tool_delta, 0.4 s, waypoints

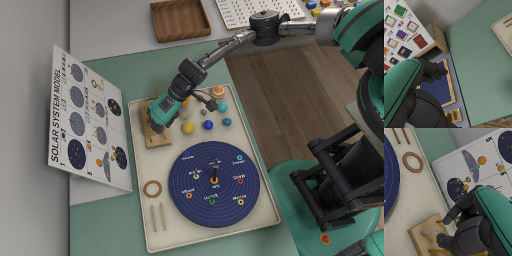R -102 811 528, -14 98 15, -73 0 -69, 7, tips 15 31 124, 16 62 125, 7 44 74, -10 41 66, -21 39 59. L 294 591 111, 0 100 0, 94 0 35, 96, tips 15 12 123, 21 -106 124, 4 -106 125, -12 -107 122, -28 -104 102. Base. Camera 911, -1 84 54, 100 2 0

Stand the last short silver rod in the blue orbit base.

R504499532501500500499t500500500i500500500r500500500l500500500 L500500500 B500500500
